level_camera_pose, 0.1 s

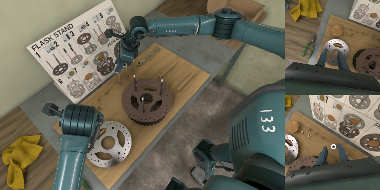R -126 584 514, -47 88 -3, -6 0 100, 32. L -194 519 191, -29 93 21, 60 0 80, 32. Base. Camera 724, -3 85 53, 100 3 0
R468646378453588497494500600032 L451630298471593521560500580032 B500500500

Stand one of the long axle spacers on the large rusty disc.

R468651378
